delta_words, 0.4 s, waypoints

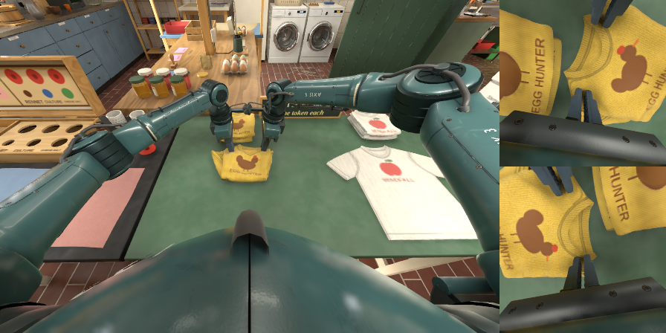R 53 428 457, -15 99 -1, 0 1 100, 7. L -69 430 454, 14 99 -1, 2 -1 -100, 6. Base. Head 0 50. Camera 456, 0 77 64, 100 0 0

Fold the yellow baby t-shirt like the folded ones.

R right 1 up 17 near 9 tipnear 3 open 21 L right 1 up 14 near 3 tipnear 5 open 21 B500500500
